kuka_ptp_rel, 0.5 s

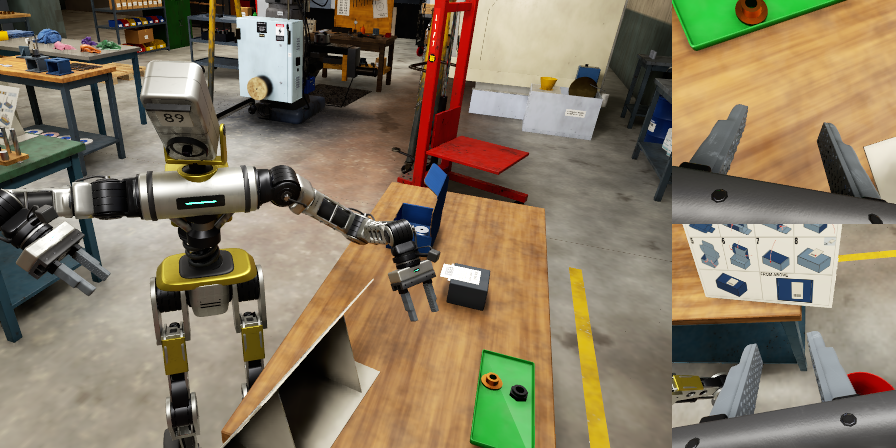R joints 122 78 -99 114 129 -62 -30, 415 -211 337, 32 70 -64, 91 -42 0, 40. L joints -12 52 32 115 48 -84 17, 406 511 125, 56 18 -81, 31 -95 -1, 61. Torso joints 448. Base. Camera 1277 -13 887, -84 27 -47, 28 96 4

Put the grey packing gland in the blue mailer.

R: PTP_REL {A1 -0.03, A2 -0.14, A3 0.02, A4 0.07, A5 -0.07, A6 0.14, A7 0.18}
L: PTP_REL {A1 -0.35, A2 -0.17, A3 0.56, A4 0.09, A5 0.13, A6 -0.08, A7 -0.31}
SET_base({forward 0.0, left 0.0, turn_left -4.96})
